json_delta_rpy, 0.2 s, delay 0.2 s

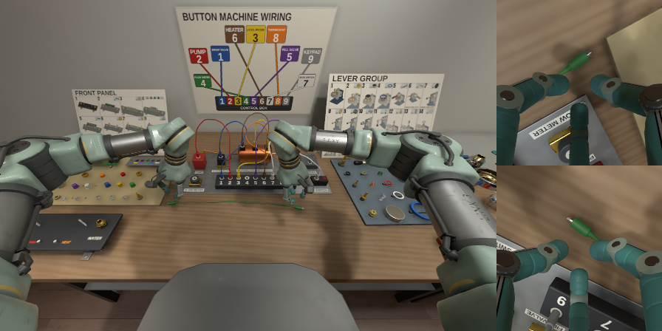R 483 -164 65, -5 -28 -96, 16 94 -29, 23, tips 0 -20 147, 17 10 146, -17 10 147. L 503 260 65, -3 29 -96, -9 95 29, 23, tips 0 20 146, 17 -9 146, -17 -10 146. Base. Head 0 42. Camera 110 1 549, 73 0 -68, 0 -100 0

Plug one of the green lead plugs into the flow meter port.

{"left": {"position": {"x": -4.1, "y": 4.0, "z": -16.9}, "rotation": {"roll": 0.0, "pitch": -0.5, "yaw": 0.6}}}
